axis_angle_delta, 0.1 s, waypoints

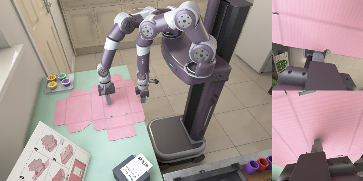R 507 18 17, 1 17 -99, -100 -2 -1, 0. L 293 31 -10, 1 -1 -100, 1 -100 1, 0. Base. Camera 475 818 833, -13 -72 -68, -98 20 -3

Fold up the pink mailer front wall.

right position: -0.4 -0.1 -1.3; rotation: 0.36 0.93 -0.09 0.5; gripper: 0.0
left position: 0.6 -0.1 0.0; rotation: 0.42 0.65 -0.63 0.6
base: 0.0 0.0 0.0
